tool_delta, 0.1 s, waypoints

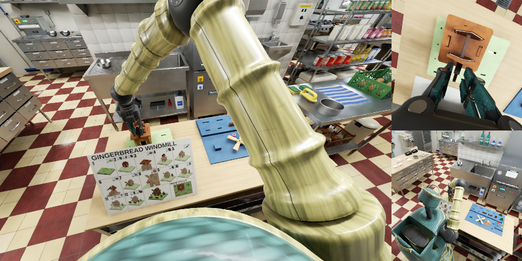R -319 542 539, 0 100 -1, 95 0 31, 26. Base. Head -8 45. Camera 1566, 0 71 70, 100 0 0

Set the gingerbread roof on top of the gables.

R492534487500499500506 E500500
